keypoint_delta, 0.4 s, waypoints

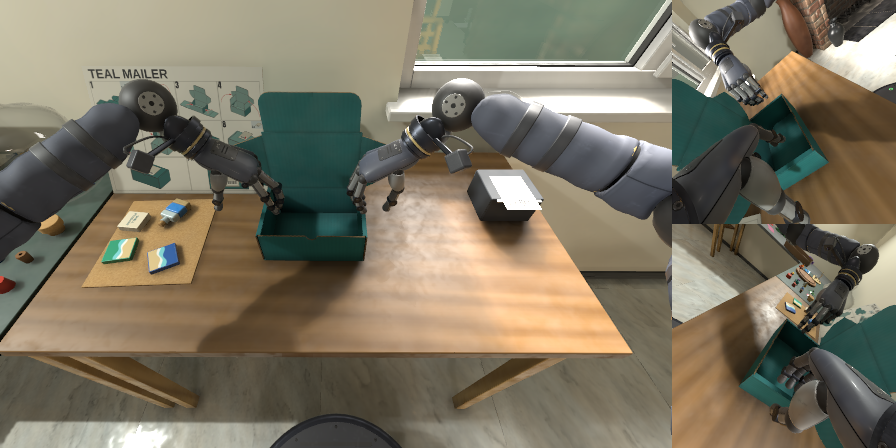R 76 396 394, 0 100 0, -100 0 0, 30, tips 14 24 124, 21 69 125, 4 69 125, -13 70 122, -27 72 109. L -173 397 395, 0 100 0, -100 0 0, 96, tips 15 12 123, 23 -103 125, 6 -106 125, -10 -40 66, -21 -39 60. Base. Head 0 49. Camera 1299, 0 75 66, 100 0 0

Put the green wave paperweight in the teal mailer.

R519497500523501483473500515t501483500i500517500m500516500r501513500l500517500 L464505497522501479479501520t500485501i500510500m500512500r500500501l500500500 B500500500
